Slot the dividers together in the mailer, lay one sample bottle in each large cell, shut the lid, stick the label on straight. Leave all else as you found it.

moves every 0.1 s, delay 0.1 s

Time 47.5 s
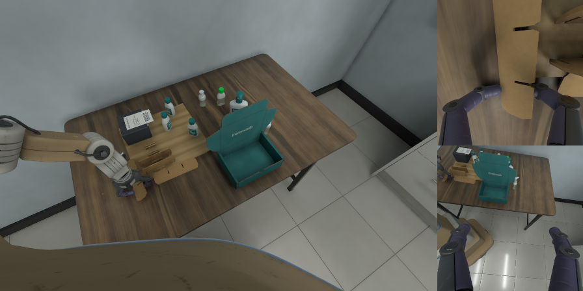C557 R609580274468573560585494552126t500426646i500574647e622501181 L422691318500600500587500550024t500521630i500481631e397576297 E512557

L497499497t500496500i500505500
L497499498t500497500
L497499498t500497500i500505500
L497499498t500497500
L496499498t500496500i500506500
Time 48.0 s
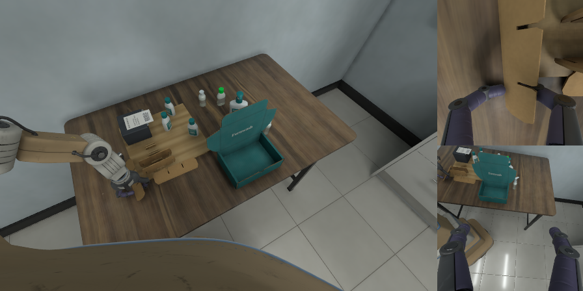C557 R609580274468573560585494552126t500426646i500574647e622501181 L420691317500600500587500550013t500516630i500487631e396575297 E512557

L497499498t500496500i500505500
L497499498t500496500i500506500
Lt500496500i500506500
Lt500496500
Lt500500499i500501499
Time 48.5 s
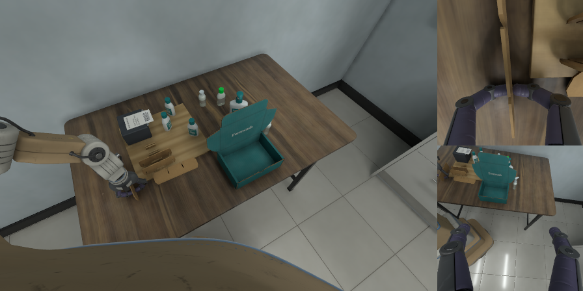C557 R609580274468573560585494552126t500426646i500574647e622501181 L419691316500600500587500550000t500511630i500494631e395575296 E512557

Lt500499498i500504497
Lt500497497i500507495
Lt500495497i500508495
L500497499t500496498
L500490499500499500500t500495498
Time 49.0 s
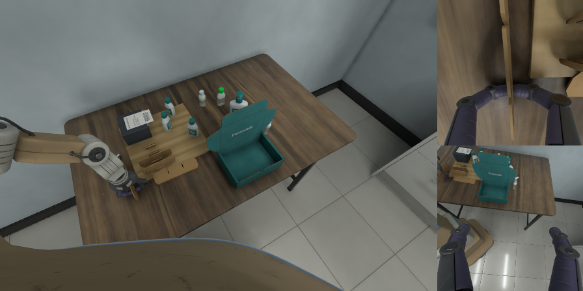C557 R609580274468573560585494552126t500426646i500574647e622501181 L419691316500600500587500550000t500510629i500495630e395575296 E512557

L502481499500496500500
L509474499500491500500
L518471498500485500500
L527473499499481500500
L532478498499479500500
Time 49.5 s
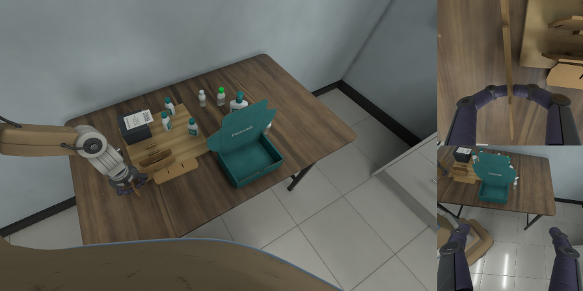C557 R609580274468573560585494552126t500426646i500574647e622501181 L424680316500600500578500563000t500510629i500495630e391571297 E512557

L536483498499478500500
L536487498499478500500
L535490497499478500500
L534492497499477500500
L533495497499477500500
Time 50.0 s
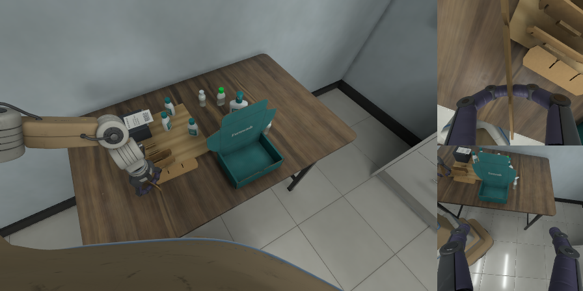C557 R609580274468573560585494552126t500426646i500574647e622501181 L442673315500600499548501588000t500510629i500495630e398572301 E512557

L534497498499478500500
L533499498499478500500
L533501497499478500500
L534503497499477500500
L534506498500477500500
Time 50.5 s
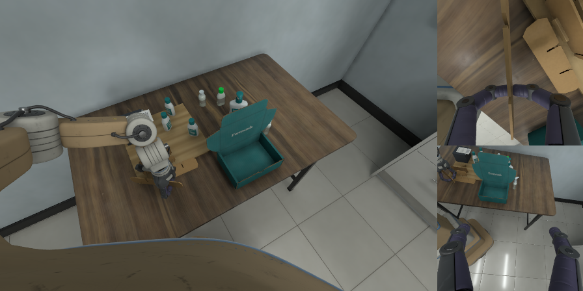C557 R609580273468573560585494552126t500426646i500574647e622501181 L460673314501600497510502599000t500510629i500495630e412578303 E512557

L534508498500478500500
L535512498500478500500
L535517498500478500500
L532521498500479500500
L523524499500483500500
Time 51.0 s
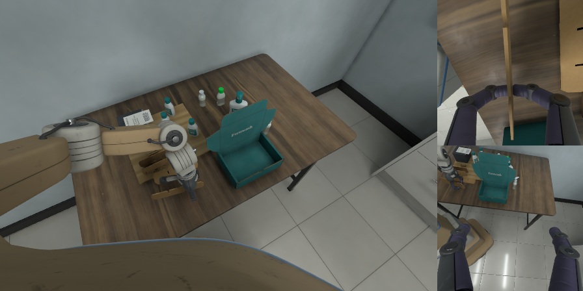C557 R609580273468573560585494552126t500426646i500574647e621501181 L480681313501600497467503594000t500510629i500495630e433586301 E512557

L513523499500487500500
L505515499
L500504500501498499500
hold
hold
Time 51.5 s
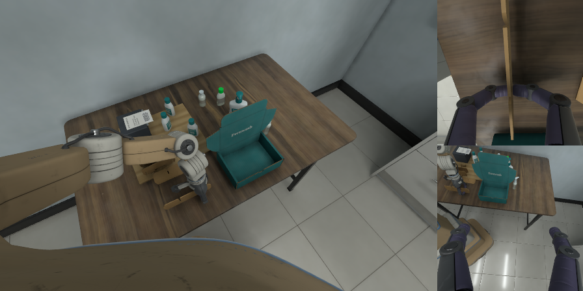C557 R609580274468573560585494552126t500426646i500574647e621501181 L483688313502600497456504590000t500510629i500495630e440588298 E512557

hold
hold
hold
L498498499
hold
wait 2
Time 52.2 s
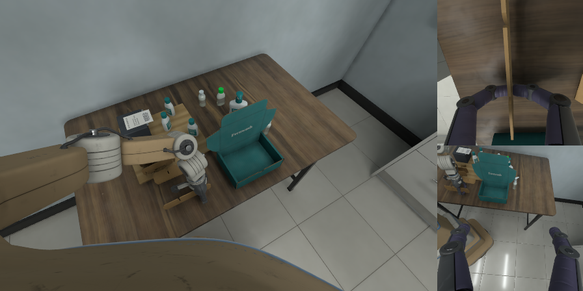C557 R609580274468573560585494552126t500426646i500574647e621501181 L483688313502600497456503590000t500510629i500495630e439588298 E512557

L499505500499498501500
L499509500499497501500
L500509499
L499505499500499500500
L499502499
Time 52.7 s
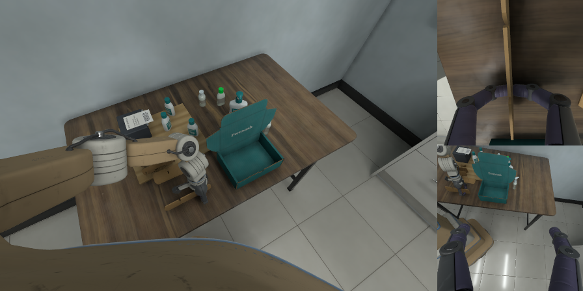C557 R609580274468573560585494552126t500426646i500574647e621501181 L483691313501600496454504589000t500510629i500495630e443589297 E512557

hold
hold
Lt500497498i500506497
Lt500499499i500502499
Lt500501500i500499500
Lt500503500i500497500
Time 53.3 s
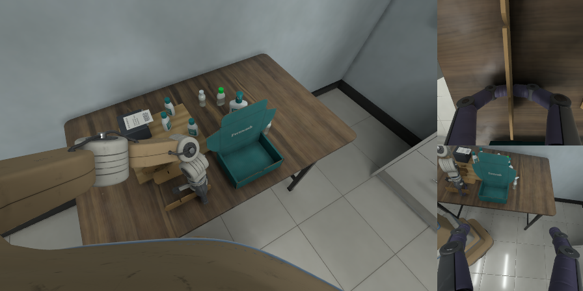C557 R609580274468573560585494552126t500426646i500574647e621501181 L483691314501600496454504588000t500510629i500495630e443589297 E512557

Lt500505500i500495500
Lt500509501i500489500
Lt500509501i500488500
Lt500508502
Lt500506502i500498501
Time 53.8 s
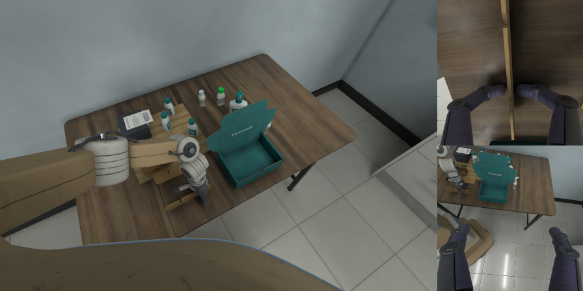C557 R609580274468573560585494552126t500426646i500574647e621501181 L483691313501600496454504588018t500519629i500484630e443589297 E512557

hold
hold
L498488500t500511502i500493500
L498477500t500521506i500480503
L499470500t500514504i500483503
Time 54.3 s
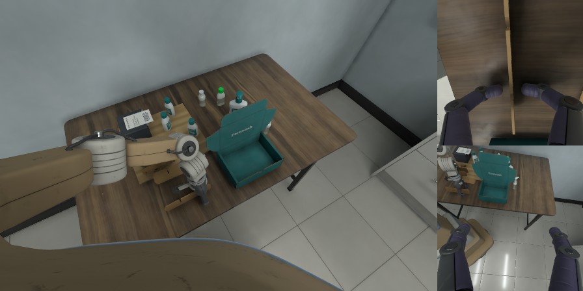C557 R609580274468573560585494552126t500426646i500574647e621501181 L483688314501600496453504588032t500528631i500480631e441588297 E512557

L499469500t500504501
L498471501t500497499i500497500
L497478503
L493486512
L488493521
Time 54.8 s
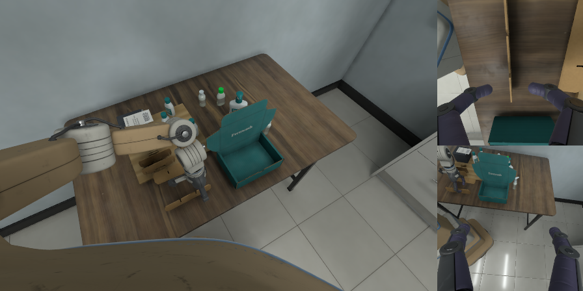C557 R609580273468573560585494552126t500426646i500574647e621501181 L483675315501600497454504588053t500535633i500466633e435585301 E512557

L483497528501500501500
L482499530503501501500
L483502528505501502500
L484504527507501503500
L485505525508501504500
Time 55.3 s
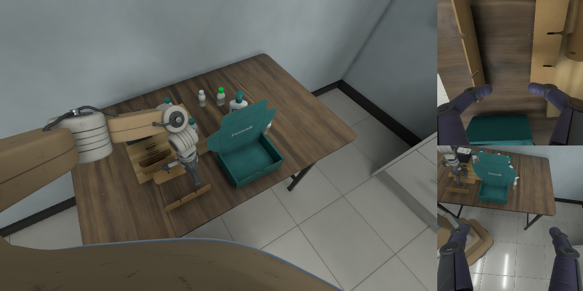C557 R609580273468573560585494552126t500426646i500574647e621501181 L475675329499600501454499589053t500535633i500466633e434581305 E512557

L485505525509501504500
L486505524509501504500
L487507523508501504500
L490510516506501503500
L494513508
